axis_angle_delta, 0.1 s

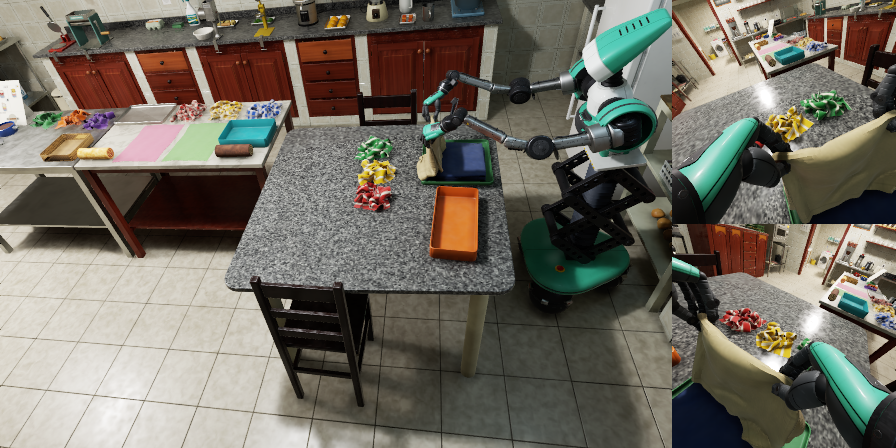R 737 -154 991, -4 38 -92, 98 20 4, 1, tips 19 39 124, 21 56 126, 4 54 124, -13 50 122, -27 50 110. L 749 33 999, 4 -38 -92, -100 5 -6, 1, tips 10 -40 123, 23 -54 126, 5 -59 127, -13 -51 123, -27 -50 109. Base. Camera 796 1750 2109, 19 -71 -68, -98 -14 -13

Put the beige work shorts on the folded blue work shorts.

right position: -0.6 0.1 -1.5; rotation: 0.22 0.86 0.46 0.1; gripper: 0.0; thumb: 0.1 3.7 -2.1; index: -0.2 -2.4 -1.1; middle: 0.1 -0.8 -0.4; ring: 0.0 -0.1 0.0; little: 0.0 0.0 0.0
left position: -0.5 0.1 -1.5; gripper: 0.0; thumb: 1.1 -3.5 -2.0; index: -0.4 2.3 -1.1; middle: 0.0 1.4 -0.7; ring: 0.0 0.1 -0.1; little: 0.0 0.0 0.0
base: 0.0 0.0 0.0
